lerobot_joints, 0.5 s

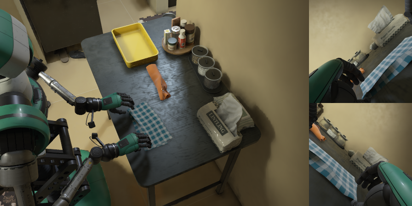R joints -11 44 -30 125 -47 -39 73, 437 -165 33, 60 -1 -80, 79 16 59, 34, tips 15 22 124, 21 71 125, 4 71 125, -12 71 121, -28 74 109. L joints 12 32 -60 117 -50 -61 73, 438 39 32, 60 2 -80, -79 15 -59, 35, tips 15 -22 124, 21 -71 125, 4 -72 125, -13 -72 122, -27 -74 109. Torso joints 241. Base. Camera 278 -775 1127, 21 58 -79, 93 -37 -2
{"right_j1.pos": -11.3, "right_j2.pos": 44.0, "right_j3.pos": -30.3, "right_j4.pos": 125.0, "right_j5.pos": -47.2, "right_j6.pos": -39.5, "right_j7.pos": 73.2, "right_grip.pos": 36, "right_thumb_x.pos": 14.7, "right_thumb_y.pos": 21.8, "right_thumb_z.pos": 124.4, "right_index_x.pos": 20.9, "right_index_y.pos": 71.4, "right_index_z.pos": 125.1, "right_middle_x.pos": 3.9, "right_middle_y.pos": 71.1, "right_middle_z.pos": 125.1, "right_ring_x.pos": -12.5, "right_ring_y.pos": 71.4, "right_ring_z.pos": 121.5, "right_little_x.pos": -27.6, "right_little_y.pos": 73.9, "right_little_z.pos": 109.2, "left_j1.pos": 12.3, "left_j2.pos": 32.3, "left_j3.pos": -59.8, "left_j4.pos": 117.4, "left_j5.pos": -50.5, "left_j6.pos": -60.6, "left_j7.pos": 73.1, "left_grip.pos": 36, "left_thumb_x.pos": 15.1, "left_thumb_y.pos": -22.1, "left_thumb_z.pos": 124.1, "left_index_x.pos": 21.0, "left_index_y.pos": -71.4, "left_index_z.pos": 125.3, "left_middle_x.pos": 4.0, "left_middle_y.pos": -71.8, "left_middle_z.pos": 124.9, "left_ring_x.pos": -12.6, "left_ring_y.pos": -71.6, "left_ring_z.pos": 121.7, "left_little_x.pos": -27.3, "left_little_y.pos": -73.6, "left_little_z.pos": 109.1, "t1.pos": 240.7, "forward.pos": 0.0, "left.pos": 0.0, "turn_left.pos": 0.0}

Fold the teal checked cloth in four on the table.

{"right_j1.pos": -1.8, "right_j2.pos": 54.7, "right_j3.pos": -30.6, "right_j4.pos": 135.0, "right_j5.pos": -10.2, "right_j6.pos": -54.4, "right_j7.pos": 57.3, "right_grip.pos": 36, "right_thumb_x.pos": 14.8, "right_thumb_y.pos": 21.8, "right_thumb_z.pos": 124.4, "right_index_x.pos": 21.0, "right_index_y.pos": 71.5, "right_index_z.pos": 125.1, "right_middle_x.pos": 3.9, "right_middle_y.pos": 71.1, "right_middle_z.pos": 125.1, "right_ring_x.pos": -12.5, "right_ring_y.pos": 71.5, "right_ring_z.pos": 121.4, "right_little_x.pos": -27.1, "right_little_y.pos": 73.8, "right_little_z.pos": 108.9, "left_j1.pos": 16.2, "left_j2.pos": 33.0, "left_j3.pos": -54.4, "left_j4.pos": 127.6, "left_j5.pos": -22.4, "left_j6.pos": -72.1, "left_j7.pos": 56.3, "left_grip.pos": 36, "left_thumb_x.pos": 15.1, "left_thumb_y.pos": -22.6, "left_thumb_z.pos": 124.1, "left_index_x.pos": 20.5, "left_index_y.pos": -71.6, "left_index_z.pos": 124.9, "left_middle_x.pos": 4.1, "left_middle_y.pos": -71.9, "left_middle_z.pos": 124.9, "left_ring_x.pos": -12.5, "left_ring_y.pos": -71.5, "left_ring_z.pos": 121.6, "left_little_x.pos": -27.3, "left_little_y.pos": -73.7, "left_little_z.pos": 109.1, "t1.pos": 241.0, "forward.pos": 0.0, "left.pos": -0.2, "turn_left.pos": 0.0}
